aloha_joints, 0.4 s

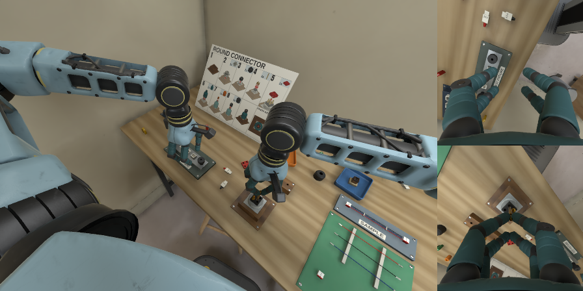R joints 94 14 -92 107 93 -88 -27, 360 31 933, 1 0 -100, -50 87 -1, 0, tips 19 -7 131, 19 9 132, -19 5 131, -19 -6 130. L joints -31 114 32 132 104 -75 60, 356 262 947, 0 0 -100, -99 -11 0, 40, tips 18 28 131, 19 -28 131, -19 -28 131, -19 28 131. Torso joints 659. Base. Camera 122 37 1355, 57 29 -77, 45 -89 0
[-0.547, 1.987, 0.550, 2.312, 1.813, -1.311, 1.041, 0.35, 0.018, 0.028, 0.131, 0.019, -0.028, 0.131, -0.019, -0.028, 0.131, -0.019, 0.028, 0.131, 1.639, 0.242, -1.608, 1.863, 1.620, -1.533, -0.474, 0.00, 0.019, -0.007, 0.131, 0.019, 0.009, 0.132, -0.019, 0.005, 0.131, -0.019, -0.006, 0.130, 0.659, 0.000, 0.000, 0.000]

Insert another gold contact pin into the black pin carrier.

[-0.547, 1.987, 0.550, 2.312, 1.812, -1.312, 1.041, 0.35, 0.018, 0.028, 0.131, 0.019, -0.028, 0.131, -0.019, -0.028, 0.131, -0.019, 0.028, 0.131, 1.626, 0.241, -1.621, 1.862, 1.604, -1.523, -0.473, 0.00, 0.019, 0.002, 0.128, 0.019, -0.007, 0.124, -0.019, -0.007, 0.125, -0.019, 0.005, 0.125, 0.659, 0.000, 0.000, 0.000]
